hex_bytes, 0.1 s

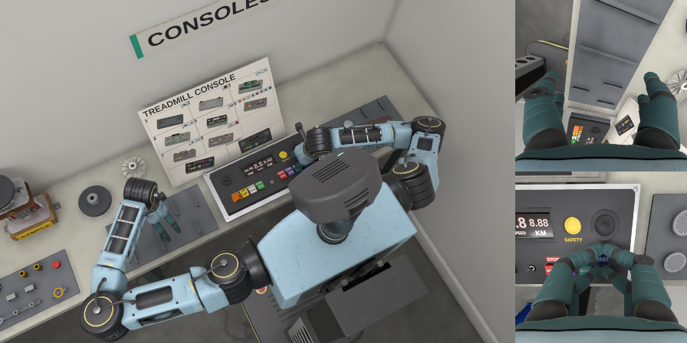R 145 1370 617, -11 97 21, 89 0 46, 0, tips 19 -2 129, 19 8 130, -19 5 129, -19 -5 129. L -290 1305 396, 0 100 0, -68 0 73, 112, tips 19 66 131, 19 -66 131, -19 -66 131, -19 66 131. Base. Camera 1435, 0 92 38, 100 0 0

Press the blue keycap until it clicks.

8277D5794800800800FFD8008008008008008008008008008008008007FB805802800800800000800800800800800800800800800800800800800800800
